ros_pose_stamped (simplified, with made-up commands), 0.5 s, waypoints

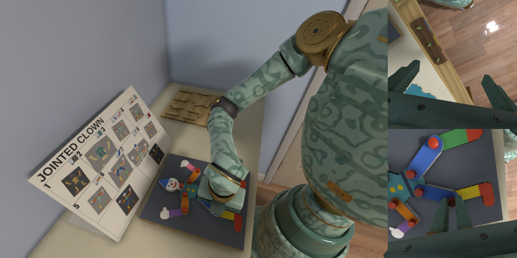R 402 -160 52, -6 -5 -100, -62 79 -1, 13. L 412 119 177, 0 0 -100, 0 100 0, 110. Base. Camera 596 7 603, -39 -61 -69, -85 53 1
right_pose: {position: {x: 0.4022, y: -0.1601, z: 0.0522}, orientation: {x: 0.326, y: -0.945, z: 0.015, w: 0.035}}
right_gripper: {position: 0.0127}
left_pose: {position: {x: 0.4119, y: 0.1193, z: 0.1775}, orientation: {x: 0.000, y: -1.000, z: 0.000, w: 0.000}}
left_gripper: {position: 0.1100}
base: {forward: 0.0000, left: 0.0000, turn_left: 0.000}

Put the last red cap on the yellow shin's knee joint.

right_pose: {position: {x: 0.4014, y: -0.1603, z: 0.0437}, orientation: {x: 0.326, y: -0.945, z: 0.015, w: 0.034}}
right_gripper: {position: 0.0000}
left_pose: {position: {x: 0.4118, y: 0.1192, z: 0.1776}, orientation: {x: 0.000, y: -1.000, z: 0.000, w: 0.000}}
base: {forward: 0.0000, left: 0.0001, turn_left: 0.000}
